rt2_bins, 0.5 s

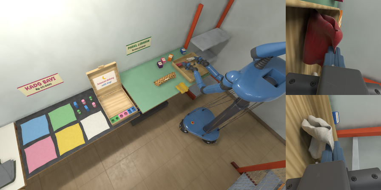R 737 -212 947, 96 -13 -27, 26 -4 96, 6. L 740 26 947, 96 -1 -27, 27 -1 96, 3. Base. Camera -117 1347 2323, 43 -33 -84, -55 -83 5

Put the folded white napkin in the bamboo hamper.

0 102 128 120 130 144 128 250 102 128 120 129 142 128 241 128 128 128
